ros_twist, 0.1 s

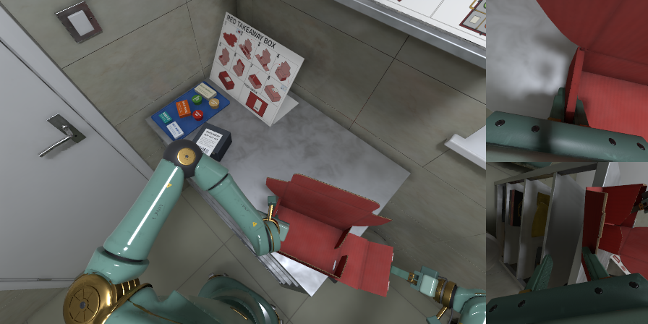R 495 -345 867, 10 77 -63, -26 63 73, 54. L 455 41 874, 51 6 -86, 11 -99 -1, 9. Base. Camera 253 7 1670, 38 26 -89, 51 -86 -4

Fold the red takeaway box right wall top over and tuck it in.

right_twist: {linear: {x: -0.011, y: 0.100, z: 0.119}, angular: {x: 0.00, y: 0.00, z: 0.00}}
right_gripper: {position: 0.055}
left_twist: {linear: {x: 0.000, y: 0.000, z: 0.000}, angular: {x: 0.00, y: 0.00, z: 0.00}}
left_gripper: {position: 0.000}
cmd_vel: {linear: {x: 0.000, y: 0.000}, angular: {z: 0.00}}
